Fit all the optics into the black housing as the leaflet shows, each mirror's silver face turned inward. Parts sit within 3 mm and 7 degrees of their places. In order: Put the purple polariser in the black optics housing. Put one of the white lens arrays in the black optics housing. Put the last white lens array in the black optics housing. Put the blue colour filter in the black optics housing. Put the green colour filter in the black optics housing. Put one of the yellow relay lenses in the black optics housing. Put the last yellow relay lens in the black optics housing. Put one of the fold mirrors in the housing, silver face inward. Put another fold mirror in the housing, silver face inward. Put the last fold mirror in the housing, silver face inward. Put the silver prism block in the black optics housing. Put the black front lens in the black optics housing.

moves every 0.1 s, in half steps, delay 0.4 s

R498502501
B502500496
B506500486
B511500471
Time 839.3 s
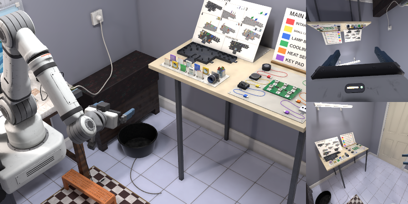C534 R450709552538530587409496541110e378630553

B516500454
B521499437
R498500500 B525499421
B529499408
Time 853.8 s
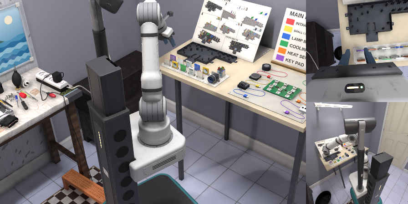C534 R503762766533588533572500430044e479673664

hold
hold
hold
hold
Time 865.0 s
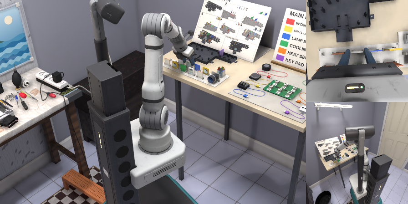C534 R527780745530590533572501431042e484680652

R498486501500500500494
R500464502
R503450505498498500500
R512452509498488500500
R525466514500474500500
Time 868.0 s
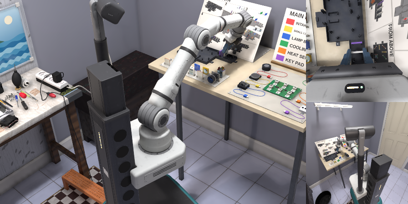C534 R578775765469590530569500572035e530712683

R498514501
R498514501
R497514503
R497512503
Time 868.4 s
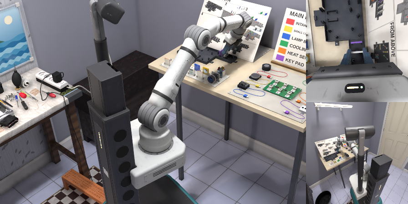C534 R578777765469590530569500572035e531713684

hold
hold
R500502502
hold
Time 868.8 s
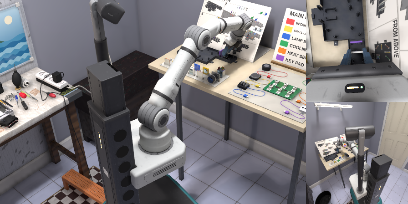C534 R578780765469590530569500572035e531713684

hold
hold
R498502501500500500510
R498502501500500500509
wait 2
R500500502
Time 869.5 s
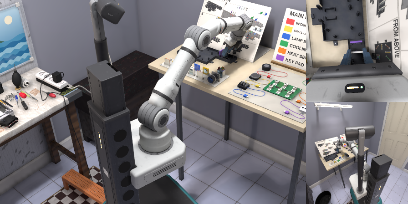C534 R578780765469590530569500572035e531713684

R500494502
R498484501
R498464501
R494456499500504500500
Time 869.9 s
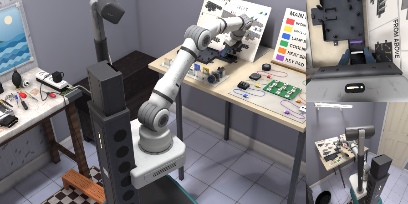C534 R578780765469590530569500572044e531713684

R482466490500514500500
R468482478500528500500
R451492464498544500500
R439498453498554500500
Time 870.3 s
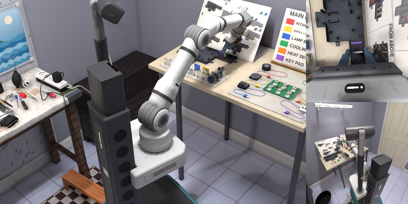C534 R578774765469590530569500572044e530712683

R434500448498558500500
R432500447498560500500
R432502449498562500500
R430502447498562500500
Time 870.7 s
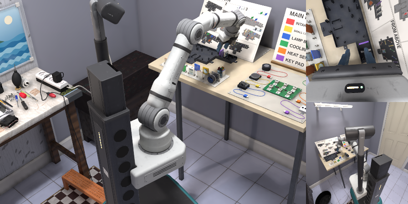C534 R568770757479590538588500548044e517696672

R432502447496562501500
R432500449496562501500
R432502449498560500500
R432502447498560500500
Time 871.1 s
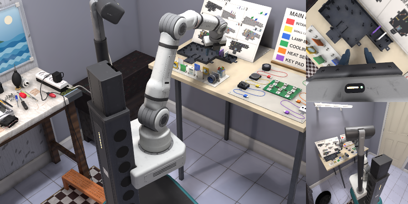C534 R555770747496590543600500509044e503686660

R434502450498560501500
R442508458500554502500
R456518467500542502500
R472522479500528502500
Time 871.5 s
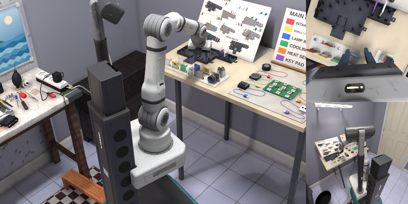C534 R540770736515591540593500464044e487679645

R485520493500514502500
R494512499
R498508501
hold
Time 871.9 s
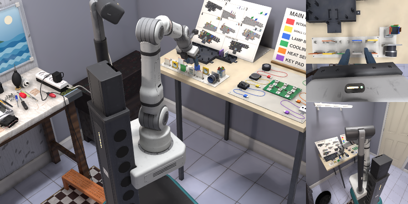C534 R529773727527591531574501433044e479678635

hold
hold
R500512502
R500524502
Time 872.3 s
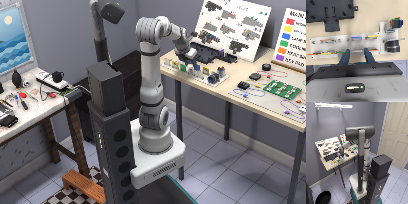C534 R528774726527591531573501431044e479678635

R500528502
R498526501
R498520501
R500514502
R500508502
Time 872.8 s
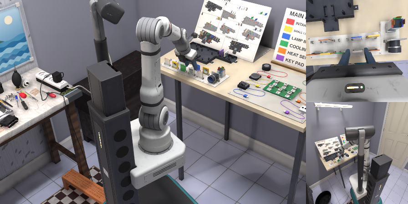C534 R528776726527591531573502431044e480678636

R498504501498500500486
hold
hold
hold
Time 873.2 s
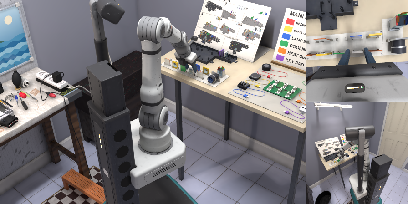C534 R528780726527591531573501431044e481678638

hold
R498496501500500500494
R498486501
R499464504
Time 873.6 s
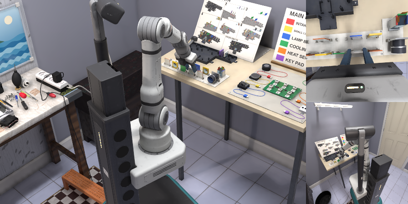C534 R528780726528591530573501431035e481678639

R503448505500498500500
R514452511500488500500
R530466521500476500500
R550486534500458500500
R566498544500444500500
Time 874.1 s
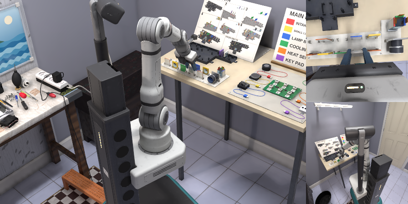C534 R528776726527591530573501431035e480678636

R577504551500438500500
R580504551500434498500
R580502551500432498500
R579502551500432498500
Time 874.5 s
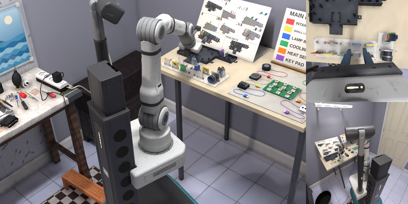C534 R535768730521591535584501446035e481678637

R579504551500432498500
R579506551500432498500
R579510551500434500500
R579516551502436500500
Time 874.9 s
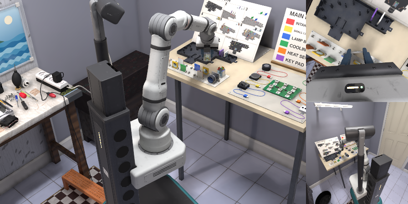C534 R552768741503591540600501491035e495682652

R572526545502440499500
R559534538500450498500
R537530527500468498500
R517520514500484500500
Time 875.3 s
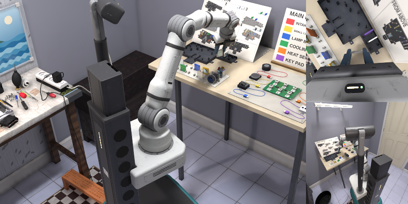C534 R572769752481591536589501546035e520698672

R505508505500494500500
hold
hold
hold
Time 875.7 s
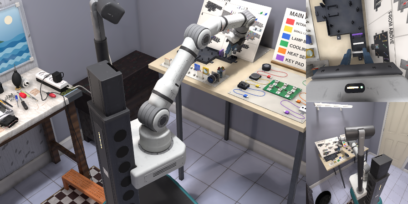C534 R583774759471591529571500570035e531711681

R498502501
hold
R500504502
R500508502
R500510502
R500512502
